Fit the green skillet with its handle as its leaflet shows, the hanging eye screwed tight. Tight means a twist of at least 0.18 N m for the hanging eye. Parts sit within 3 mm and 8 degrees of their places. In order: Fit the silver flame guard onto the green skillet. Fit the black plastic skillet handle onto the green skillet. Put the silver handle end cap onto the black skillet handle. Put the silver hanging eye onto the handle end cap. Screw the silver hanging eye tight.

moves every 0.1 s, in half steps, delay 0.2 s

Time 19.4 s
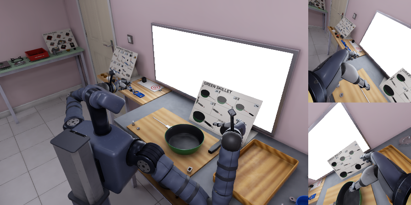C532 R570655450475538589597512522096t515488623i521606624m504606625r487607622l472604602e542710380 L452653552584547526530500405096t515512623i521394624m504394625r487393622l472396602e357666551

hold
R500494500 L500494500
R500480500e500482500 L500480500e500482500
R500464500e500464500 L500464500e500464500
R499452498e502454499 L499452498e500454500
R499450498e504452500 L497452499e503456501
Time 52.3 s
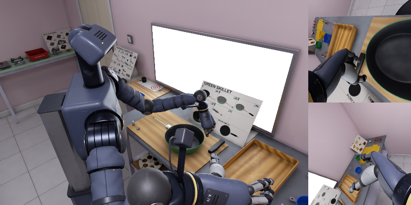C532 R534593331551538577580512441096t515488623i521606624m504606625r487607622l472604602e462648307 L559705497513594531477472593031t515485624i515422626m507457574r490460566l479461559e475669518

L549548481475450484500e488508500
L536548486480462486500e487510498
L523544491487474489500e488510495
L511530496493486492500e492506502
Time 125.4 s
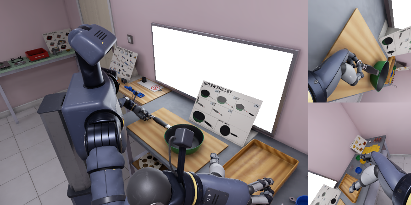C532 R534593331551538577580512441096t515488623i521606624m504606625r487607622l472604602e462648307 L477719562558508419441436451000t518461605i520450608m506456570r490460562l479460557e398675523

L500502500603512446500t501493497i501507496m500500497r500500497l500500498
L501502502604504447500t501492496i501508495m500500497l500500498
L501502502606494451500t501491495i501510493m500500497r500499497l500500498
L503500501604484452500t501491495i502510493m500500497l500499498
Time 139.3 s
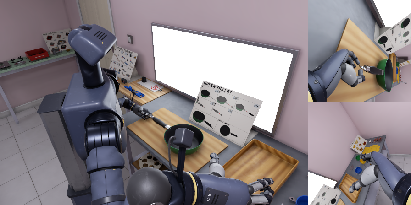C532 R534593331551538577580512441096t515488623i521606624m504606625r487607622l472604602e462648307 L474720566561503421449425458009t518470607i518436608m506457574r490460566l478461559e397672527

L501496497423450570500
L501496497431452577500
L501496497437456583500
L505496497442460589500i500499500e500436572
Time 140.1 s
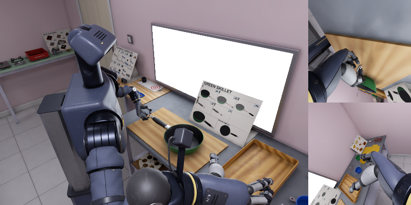C532 R534593331551538577580512441096t515488623i521606624m504606625r487607622l472604602e462648307 L477720566582542462557431545009t518470607i518436608m506457574r490460566l478461559e394652547

L502498499490496519500
hold
hold
hold
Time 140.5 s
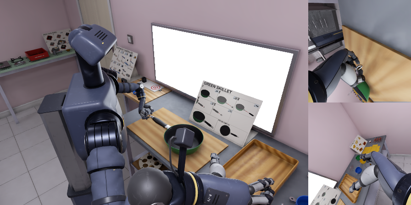C532 R534593331551538577580512441096t515488623i521606624m504606625r487607622l472604602e462648307 L477720565574555461567449554009t518470607i518436608m506457574r490460566l478461559e401650552

hold
hold
L506500494t500498500i500502500
L512498489t500495500i500505500
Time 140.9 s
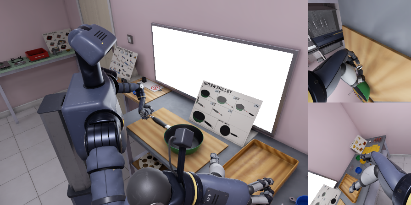C532 R534593331551538577580512441096t515488623i521606624m504606625r487607622l472604602e462648307 L477720565574555461567449554009t518470607i518436608m506457574r490460566l478461559e401650552

L511496491
L510496497502500499500i501505500
L505496501506502490500i501505500
L503496501511504475500t500499500i501505500
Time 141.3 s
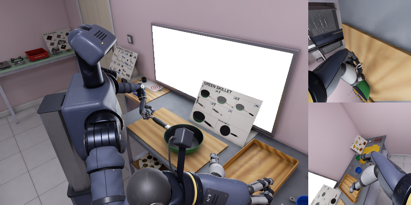C532 R534593331551538577580512441096t515488623i521606624m504606625r487607622l472604602e462648307 L479720564574555461567449554003t518466607i518440608m506457574r490460566l478461559e401650552

L497498499523512448500t500498500i500505500
L494498497535520424500t500497500i500505500
L491500496545528414500t500497500i500504500
L492502498551534413500t500497500
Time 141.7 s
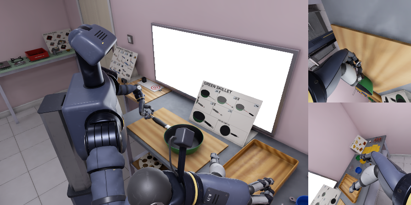C532 R534593331551538577580512441096t515488623i521606624m504606625r487607622l472604602e462648307 L480718564586532461547420538000t518464607i519446608m506457574r490460566l478461559e392655543

L492504498558538416500t500496499
L495504499562542420500t500500499i500502499
L497506499570548425500t500496497i501506496m500500499r500500498l501500499
L497506499577550430500t501495496i502508495m500500497r500500497l501500497
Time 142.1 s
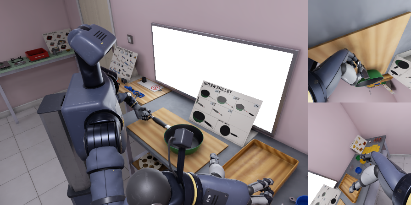C532 R534593331551538577580512441096t515488623i521606624m504606625r487607622l472604602e462648307 L478717562582498442493401493000t518461607i519447609m506457574r490460566l478461559e389667528

L497506499585546435500t500496497i501506496
L497504499591538438500t500496498m500500497r500500497
L498502501598530441500m500500497r500500497l501500498
L498504501602522444500t501495498i501505497m500500497l501499498
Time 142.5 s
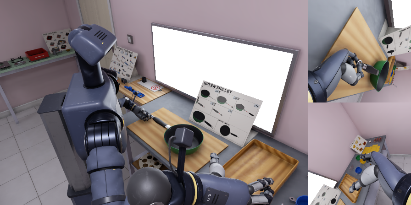C532 R534593331551538577580512441096t515488623i521606624m504606625r487607622l472604602e462648307 L476719561560504420446429456000t518460605i520450607m506457571r490460563l479461557e395673524

L500504500603512446500t501494497i501507496m500500497r500500497l500499498
L503502501604504447500t501493497i502508495m500500497r500499497l500500498
L504500502606492451500t501491496i501509494m500500497l500500498
L503500501604484452500i500509494m500500497r500499497l500499498
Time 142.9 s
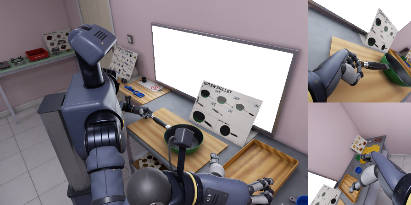C532 R534593331551538577580512441096t515488623i521606624m504606625r487607622l472604602e462648306 L476722562560543433423510437000t517460605i521450607m506457567r490460560l479460554e400681511

L500500500587480459500t502490495i502510493l500499498
L500502500565478469500t502489494m500499498r500499498
L500502500540486482500t502492496i502507495l500499499
Lt501495498i501504497r500499499l500499499
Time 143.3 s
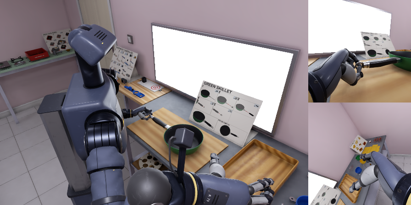C532 R534593331551538577580512441096t515488623i521606624m504606625r487607622l472604602e462648306 L478722564580553471440563451000t517460605i519450608m506457564r490459557l478459552e406686499

L499500503502500499500m500499499r499498499
hold
Lt501495498
hold
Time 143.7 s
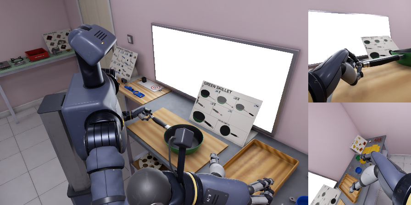C532 R534593331551538577580512441096t515488623i521606624m504606625r487607622l472604602e462648307 L478722564584551481446572456000t517459605i520450608m506455563r490457556l478458551e410687495

Lt501496498
L501500502488504507500t501498499i500502498m500501502r500501502l500501501
L501498502473512513500t500504500i499494499m500502507r501503503l501501504
L504496502453518522500t500510501i498488500m500503508r500502508l501502507
L504498502435520531500t500510502i498488500m500500508r500502508l501501504
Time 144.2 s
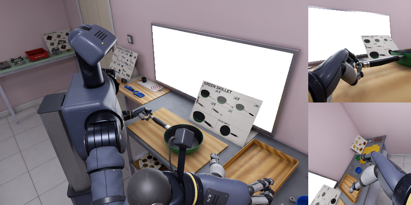C532 R534593331551538577580512441096t515488623i521606624m504606625r487607622l472604602e462648307 L478722564581553476442567453000t517460605i519449608m506455564r490458557l478459551e409687496

L500500507418516538500m500500505e461468576
L493502511408512544500t500503500m500499503r500500502l500500502
L487502514401504548500i500499500m500500502r500500502
L486500515399494553500
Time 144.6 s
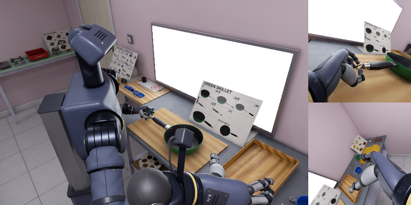C532 R534593331551538577580512441096t515488623i521606624m504606625r487607622l472604602e462648307 L477722564564547439424522438008t517469607i518436608m506457573r490460565l479460556e402682508

L488500511400486555500r500500501l500500501
L492498507401478557500
L495498503405468559500
L497498499410460561500l501501501
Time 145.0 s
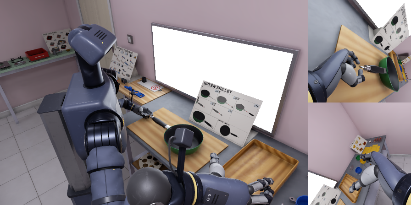C532 R534593331551538577580512441096t515488623i521606624m504606625r487607622l472604602e462648307 L474720566557510418438439450009t517470606i518436608m506457574r490460566l478460559e398673526

L498498497417454564500
L500496496423452570500
L501496497431452577500
L501498497437454583500e477440552
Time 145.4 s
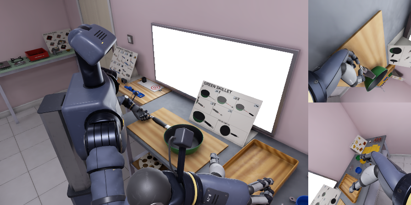C532 R534593331551538577580512441096t515488623i521606624m504606625r487607622l472604602e462648307 L475719566577496437482403484009t517470606i518436608m506457574r490460566l479461559e393669528

L505496497442460589500
L510494494445466594500
L510496494456472588500
L511496496466480573500
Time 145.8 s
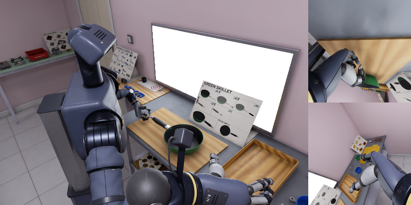C532 R534593331551538577580512441096t515488623i521606624m504606625r487607622l472604602e462648307 L476720566588526459540414531009t517470606i518436608m506457574r490460566l479461560e389657539

L508496498479488547500
hold
hold
L497500499500500500500
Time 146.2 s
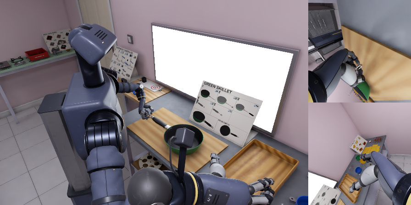C532 R534593331551538577580512441096t515488623i521606624m504606625r487607622l472604602e462648307 L477720565574555461567448554009t517470606i518436608m506457574r490460566l479461560e400649552

hold
hold
L506500494t500499500i500502500
L512498489t500495500i500505500
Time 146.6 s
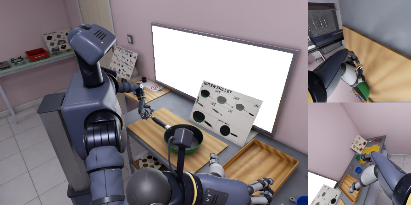C532 R534593331551538577580512441096t515488623i521606624m504606625r487607622l472604602e462648307 L477720565574555461567448554009t517470606i518436608m506457574r490460566l479461560e400649553

L512496493
L511496498501500497500i500505500
L505496501505502488500i500505500
L503496501511506475500t500499500i501505500
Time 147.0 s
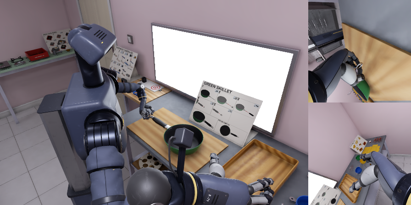C532 R534593331551538577580512441096t515488623i521606624m504606625r487607622l472604602e462648307 L479720564574555462567448554003t517466606i518440608m506457574r490460566l479461560e401649553

L497498499522514450500t500498500i501505500
L494500497535522424500t500498500i501505500
L491500496545528414500t500497500
L492500498551532413500t500497500
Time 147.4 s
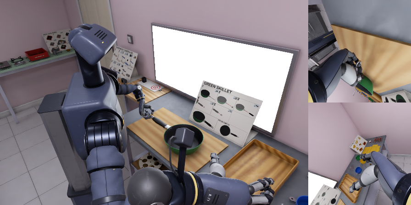C532 R534593331551538577580512441096t515488623i521606624m504606625r487607622l472604602e462648307 L480718564586532460547420537000t517464606i519447608m506457574r490460566l479461560e392654544

L495502499557538414500t500496500
L496506500561542418500t500499499i500503498
L497506499570548425500t501495496i501507495m500500498r500499498l500500498
L497506499578550432500t501491494i502511493m500500497r500500497
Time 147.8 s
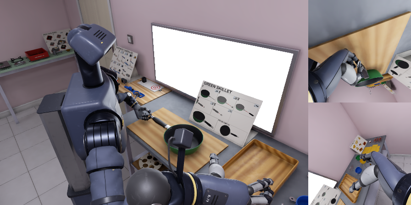C532 R534593331551538577580512441096t515488623i521606624m504606625r487607622l472604602e462648307 L478717562584500446500400499000t517461607i519447609m506457574r490460566l479461560e388663531

L497504499586546437500t501490494i502511493m500500497l501500497
L497504499591538438500t501490494m500500497r500500497
L497504499598530441500t501490495m500500497r500500497l501499497
L500504500601522442500t501492496i501508495m500500497r500500497
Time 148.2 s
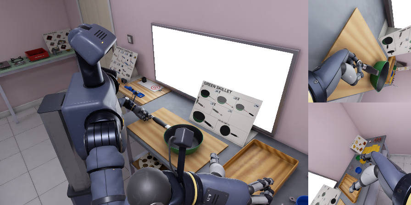C532 R534593331551538577580512441096t515488623i521606624m504606625r487607622l472604602e462648307 L476719561560505420446429455000t518460606i520449608m507457571r490460564l479461557e394672525

L500502500603514446500t501491495i501509494m500500497r500500497l500500498
L503502501605504449500t501490494i502510493m500500497r500500497l500500498
L503502501606492451500t501489494i502512492m500500497l500500498
L503500501604484452500m500500497r500499497l500499498
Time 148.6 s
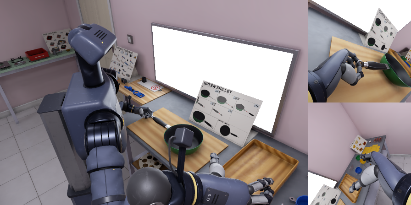C532 R534593331551538577580512441096t515488623i521606624m504606625r487607622l472604602e462648307 L476721562558540429423500437000t518460606i520449608m507457567r490460560l479460554e399678516

L500500500587480459500
L500500500567480468500t501491495i502510493m500499498l500499499
L500502500539486480500t501492496i501507495r499498499
Lt501492495i502507494m500499500l500499500
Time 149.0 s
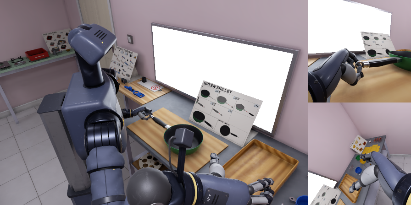C532 R534593331551538577580512441096t515488623i521606624m504606625r487607622l472604602e462648307 L478722564581553476443567453000t517460606i519450608m507456564r490459557l479459552e408686497

Lt501493497i500506496m500499500
Li499505496l500499499
Lt501495498i501505497r500499499
Lt501494497i500506496m500500499
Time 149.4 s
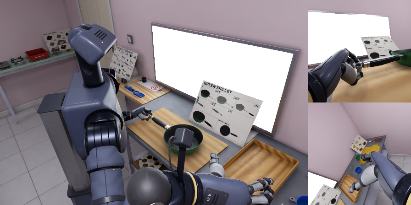C532 R534593331551538577580512441096t515488623i521606624m504606625r487607622l472604602e462648307 L478722564584551481446572456000t517459606i520450608m507455563r490458557l478458551e410687496

Lt501494496i499507495
L501498502488504507500t501497497i500504496m500500501r500500501l500501501
L504498502472510516500t501504501i500495499m500501505r500501504l501503503
L504496502454518524500t500510501i498488500m500500507r500501506l501502507
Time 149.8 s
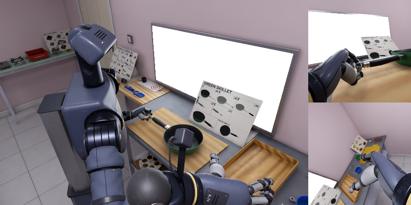C532 R534593331551538577580512441096t515488623i521606624m504606625r487607622l472604602e462648307 L478722564583551480445571456000t517459606i519449608m507455563r490457556l478458551e410687496

L502498503435520531500t500511502i498487501m500501509r500502508l501502507
L498500508418516538500
L493502511408512544500t500503500r500502503e468466585
L489500513401504548500m499500502r500500502l500500501e474462584
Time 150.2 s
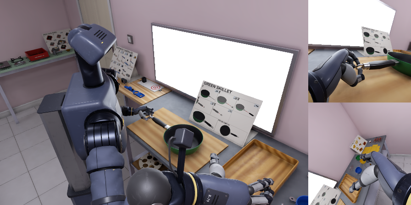C532 R534593331551538577580512441096t515488623i521606624m504606625r487607622l472604602e462648307 L478722564569552449428538442007t517469606i518438608m507456571r490459563l479461558e404684504

L487500514398494552500r500500501e484462576
L488500511400486555500
L491498508404478558500
L495498503407468558500
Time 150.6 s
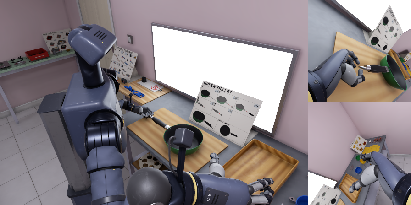C532 R534593331551538577580512441096t515488623i521606624m504606625r487607622l472604602e462648307 L475721565555519418430456443009t517470606i517435608m506456574r490460566l478461559e398674524

L497498499409460559500
L498498497415454565500
L501496497424452572500
L501496497432452578500
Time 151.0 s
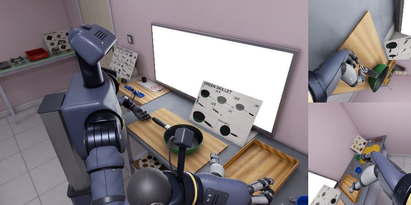C532 R534593331551538577580512441096t515488623i521606624m504606625r487607622l472604602e462648307 L475719566574495433475406479009t517470606i518436608m506456574r490460566l478461559e393668529

L501496497437454583500
L505496497442460589500
L510496494445464594500e535434588
L512496493455472586500
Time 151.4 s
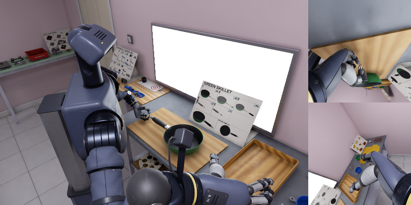C532 R534593331551538577580512441096t515488623i521606624m504606625r487607622l472604602e462648307 L475719566589515456526406520009t517470606i517435608m506456574r490460566l478461559e388660535

L511496496466480573500
L506498499479488547500
hold
L497500499498500504500
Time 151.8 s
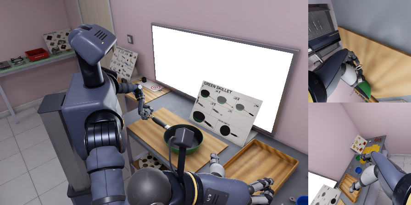C532 R534593331551538577580512441096t515488623i521606624m504606625r487607622l472604602e462648307 L477720565575554461566447553009t517470606i517435608m506456574r490460566l478461559e400648553

hold
hold
hold
hold
